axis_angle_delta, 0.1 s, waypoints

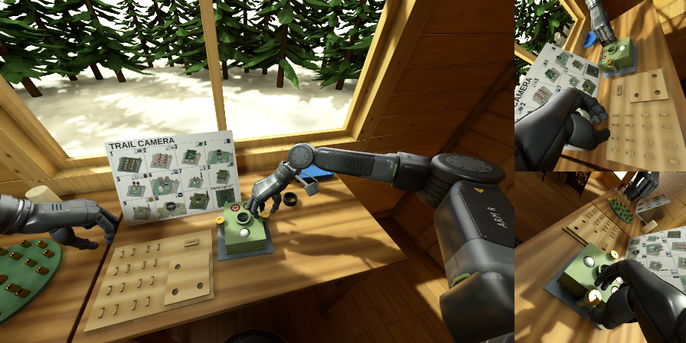R 433 -124 92, -1 0 -100, -2 100 0, 38, tips 15 20 124, 24 73 126, 7 73 126, -10 40 66, -21 40 59. L 379 289 172, 0 1 -100, -51 86 0, 13, tips 15 -33 125, 24 -61 126, 7 -61 126, -10 -41 66, -22 -39 59. Base. Camera 96 -18 565, 74 -17 -65, -22 -98 1

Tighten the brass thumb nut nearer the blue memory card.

right position: 0.0 0.0 -0.9; rotation: -0.08 -0.51 -0.86 0.6; thumb: 0.0 -0.1 0.0; index: 0.0 0.0 0.0; middle: 0.0 0.0 0.0; ring: 0.0 0.0 -0.1; little: 0.0 0.0 0.0
left position: 0.0 0.1 0.0; rotation: -0.30 0.13 -0.95 0.6; gripper: 1.2; thumb: 0.0 0.0 0.0; middle: 0.0 0.0 0.0; ring: 0.0 0.0 -0.1; little: 0.0 0.0 0.0
base: 0.0 0.0 0.0
